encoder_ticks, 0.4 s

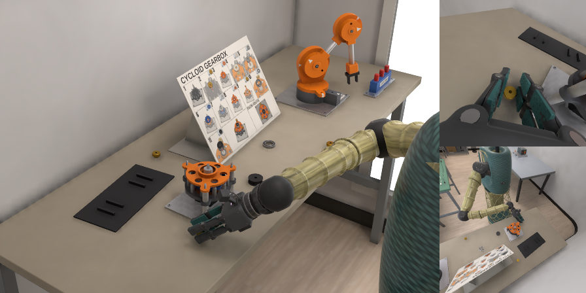R joints 57 39 100 128 15 69 65, 668 44 884, 72 38 -58, 47 -88 0, 24. Torso joints 661. Base. Camera -121 1034 1888, 51 -69 -51, -80 -60 1
2695,2488,3186,3506,2221,2827,2784,24,661,0,0,2048

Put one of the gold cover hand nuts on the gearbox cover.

2712,2488,3200,3517,2249,2843,2776,0,660,0,0,2048
